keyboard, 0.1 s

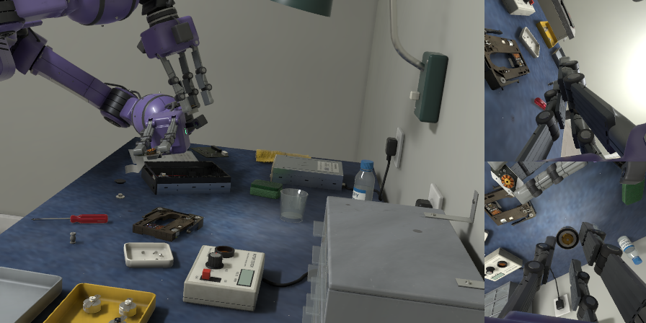R -84 221 1371, 41 90 -11, 73 -26 63, 26. L -157 336 1362, -13 10 -99, -25 -97 -6, 1. Camera 1221, 2 24 97, 100 -9 0

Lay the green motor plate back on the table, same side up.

R> d21 f9 q1 l1 x26 L> a3 f6 s4 i3 q1 j1 x1
